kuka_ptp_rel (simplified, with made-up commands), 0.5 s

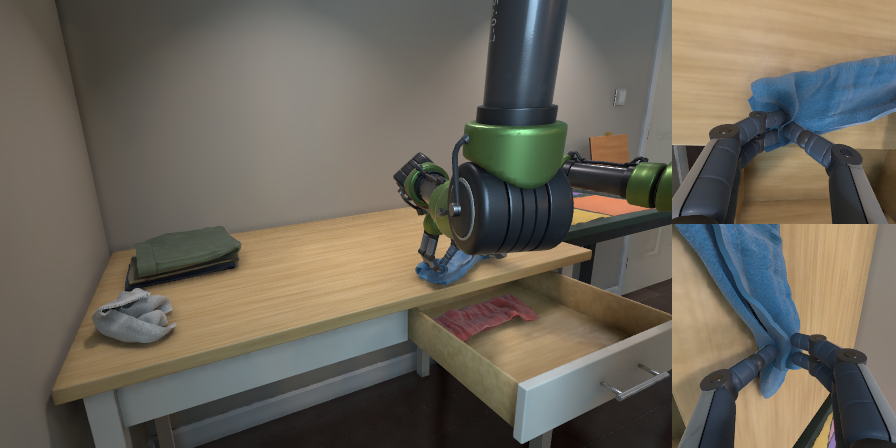R joints -11 -10 103 0 -86 3, 508 -145 863, 72 10 -68, 68 9 73, 14, tips 0 -16 145, 12 16 146, -12 15 146. L joints -19 -3 97 41 -72 101, 463 13 858, 16 -8 -98, 1 -100 9, 0, tips 0 7 142, 12 -7 144, -12 -9 145. Torso joints 721. Base. Camera -201 533 1184, 90 -36 -26, -38 -92 -5

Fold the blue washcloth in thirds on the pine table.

R: PTP_REL {A1 -0.07, A2 -0.12, A3 -0.43, A4 -0.01, A5 0.55, A6 0.08}
R: GRIP(0.0)
R: SET_thumb({thumb_x 0.0, thumb_y 22.1, thumb_z -10.2})
R: SET_index({index_x 0.0, index_y -18.8, index_z -6.9})
R: SET_middle({middle_x 0.0, middle_y -17.8, middle_z -6.9})
